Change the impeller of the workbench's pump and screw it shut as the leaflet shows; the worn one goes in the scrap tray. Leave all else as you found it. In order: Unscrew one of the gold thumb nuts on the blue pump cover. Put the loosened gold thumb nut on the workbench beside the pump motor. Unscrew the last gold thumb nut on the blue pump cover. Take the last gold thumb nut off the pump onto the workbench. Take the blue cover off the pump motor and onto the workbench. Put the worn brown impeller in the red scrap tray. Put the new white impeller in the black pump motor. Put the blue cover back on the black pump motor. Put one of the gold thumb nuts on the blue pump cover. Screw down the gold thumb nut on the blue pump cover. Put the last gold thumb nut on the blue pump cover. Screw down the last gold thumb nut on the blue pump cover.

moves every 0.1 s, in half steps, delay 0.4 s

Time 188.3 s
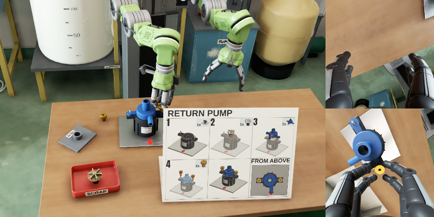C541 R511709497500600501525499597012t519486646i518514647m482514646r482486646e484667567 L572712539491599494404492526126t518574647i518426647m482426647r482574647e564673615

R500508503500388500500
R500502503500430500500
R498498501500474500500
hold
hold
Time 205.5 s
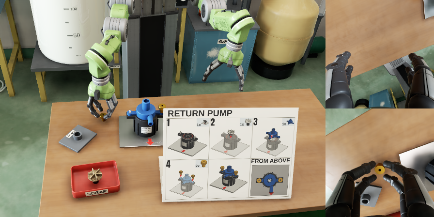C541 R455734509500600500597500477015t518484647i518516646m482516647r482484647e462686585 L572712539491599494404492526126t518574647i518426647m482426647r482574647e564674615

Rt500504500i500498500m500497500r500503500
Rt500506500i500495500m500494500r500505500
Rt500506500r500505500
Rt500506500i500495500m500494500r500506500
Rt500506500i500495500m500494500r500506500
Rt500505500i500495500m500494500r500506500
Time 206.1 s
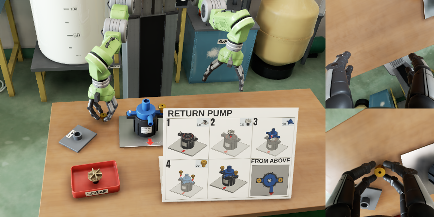C541 R455736509500600500597500476012t518486647i518515646m482515647r482486647e462687585 L572712539491599494404492526126t518574647i518426647m482426647r482574647e564674615

Ri500495500r500501499
R501488502t500503499i500497499m500495498r500504498
R501476502t500506496i500492496m500491495r500509495
R500468503t500510495i500488494m500486493r500514494
R500472503t500511495i500486493m500485493r500516493
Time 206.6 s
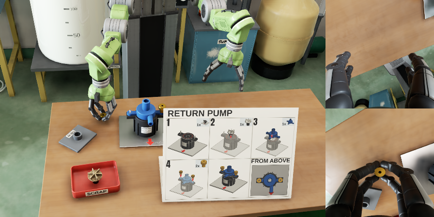C541 R455736509500600500597500476000t518494648i518509647m482508648r482492648e462687585 L572712539491599494404492526126t518574647i518426647m482426647r482574647e564674615

R500482503
hold
hold
R501498502r500511495
hold
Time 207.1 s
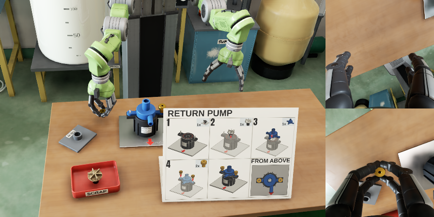C541 R455731509500600499597500476000t519496646i518507646m482505647r482494646e462684585 L572712539491599494404492526126t518574647i518426647m482426647r482574647e564674615

hold
hold
R501500502
hold
hold
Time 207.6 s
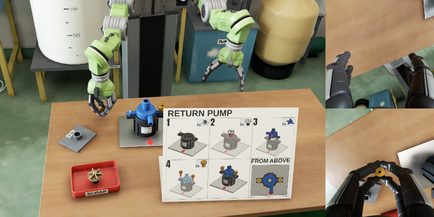C541 R455730509500600500597500476000t519496647i518507646m482503646r482497646e462684585 L572712539491599494404492526126t518574647i518426647m482426647r482574647e564674615

hold
R510478497500482500500
R522462492500460500500
R530454486500432500500
R532456485500410500500
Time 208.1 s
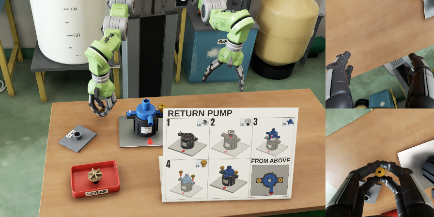C541 R456731509500600500597500476000t519496647i518507646m482503646r482496646e462684585 L572712539491599494404492526126t518574647i518426647m482426647r482574647e564674615

R530458486500398500500e510474477
R527462489500398500500e509466482 Le502498499
R527464489500398500500
R527468489500396500500
R527468489500396500500
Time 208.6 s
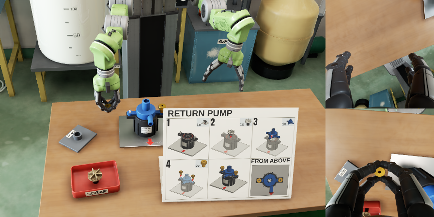C541 R463720505500600500591500542000t519496647i518507646m482503646r482496646e464679580 L572712539491599495404492526126t518574647i518426647m482426647r482574647e564673615

R527468489500398500500
R530468486499398498500
R532468485499398498500
R536464484498398501500
R540464483498404501500
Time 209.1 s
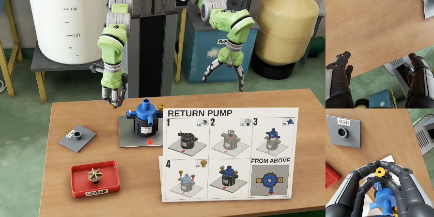C541 R470712501500600501517500599000t519496647i518507646m482503646r482496646e466674574 L572712539491599494404492526126t518574647i518426647m482426647r482574647e564673615

R542472482499434498500
R537484483499466498500
R524500491500486500500t499508496i500488495m500491495r500510495
R509510498t499507497i500490496m500492496r500509496
R501508502
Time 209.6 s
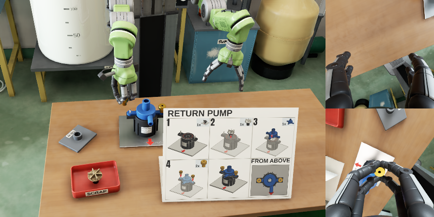C541 R480704496500600500437500578000t519496646i518507646m482503646r482496646e471669567 L572712539491599494404492526126t518574647i518426647m482426647r482574647e564673615

Rm500493497r500508497
Ri500490496
Rt499506497i500491496r500507497
R500500503500498500500m500493497
R500510503500484500500r500506497
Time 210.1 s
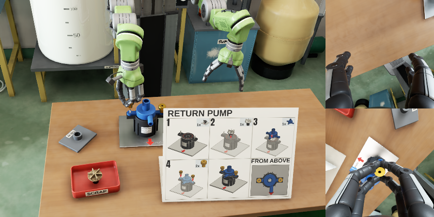C541 R483705494500600500433500574000t519496647i518508647m482503646r482497646e472670566 L572712539491599494404492526126t518574647i518426647m482426647r482574647e564673615

R500518503500470500500e501514502
R501520504500476500500e501510504
R501516504e500508503
R500514503r500507496e500510503
R500510503
